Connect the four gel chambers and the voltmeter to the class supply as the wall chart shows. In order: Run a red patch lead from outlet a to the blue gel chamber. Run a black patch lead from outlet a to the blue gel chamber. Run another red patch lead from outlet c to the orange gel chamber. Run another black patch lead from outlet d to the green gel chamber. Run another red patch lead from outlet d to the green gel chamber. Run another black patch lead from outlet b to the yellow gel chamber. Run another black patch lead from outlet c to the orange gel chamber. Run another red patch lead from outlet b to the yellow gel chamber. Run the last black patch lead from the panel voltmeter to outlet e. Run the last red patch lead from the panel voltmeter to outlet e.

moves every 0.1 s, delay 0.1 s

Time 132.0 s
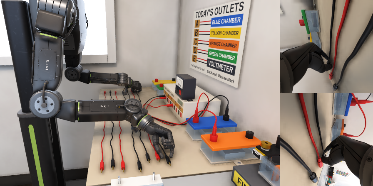C518 R522602393515564425599496516008t511525604i513555606m505537562r492533555l482533550e422559403 L492602579490564576401503485009t512476604i513445605m505464562r492466555l482467550e400560539

L499500500
Rt503498501 Lt501500501
hold
hold
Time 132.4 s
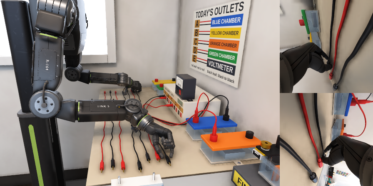C518 R522602393515565425599496516008t511525604i513555606m505537562r492533555l482533550e422559403 L492602579490564576401503485009t512476604i513445605m505464562r492466555l482467550e400560539

hold
Rt502503500i500496499 L500500501t501496500i500502500
R499499499t501506500i500493500 L500500502t501493499i500504500
Li500505500
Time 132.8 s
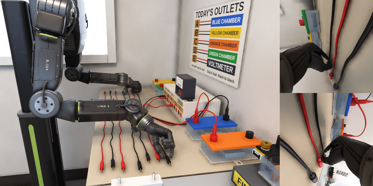C518 R522602393515565425599496516007t512525605i513554606m505537562r492533555l482533550e422559403 L492602579490564576401503485008t512475605i513446605m505464562r492466555l482467550e400560539

Rt501502500i500498500 Lt501496500i501505500
Rt501505498i501495498m500500499l501500499 Lt501498499i500502499
Rm500500497r500500498l501500498 L499499500t501494498i501506498m500500499r500500499l500500499
R500496500t501506498i501495498 L499497500m500500497r500500497l501500498
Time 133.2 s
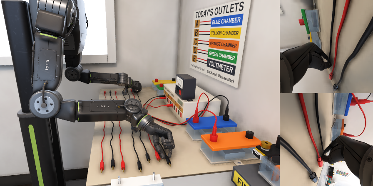C518 R522602392515565425599496516001t513529604i513549605m505537562r492533555l482533550e422559403 L492602579490564576401503485000t512470605i513450605m505464562r492466555l482467550e400560539

R499494500t500505499m500500497r500500497l500500498 L499494500t501496499i501504499
R499494500m500500497l500500498 L499494500m500500497l501500498
Rr500500498 Li500503499m500500497r500500498l500500498
Rm500500498r500501498l500501498 L499498500t500496499
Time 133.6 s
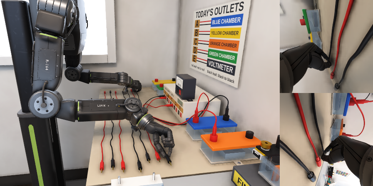C518 R522601392515565425599496516000t513530604i514548605m505537558r492533552l482533547e422559403 L492601579490564576401503485000t513469604i514451605m505463559r492466552l483467548e400559539

hold
hold
Lt506490497i502505498m500500499r500499499l500499499
hold
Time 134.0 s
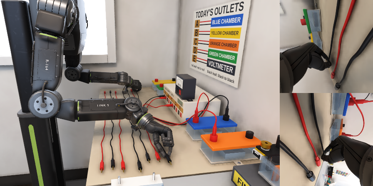C518 R522601392515564425599496516000t513530604i514548605m505537557r492534550l482534545e422559403 L492601579490564576401503485000t512469604i513451605m506463557r492466551l482467547e399559539

Lt505491497
Lt503493498i501506498
Lt500494498
Lt499495498
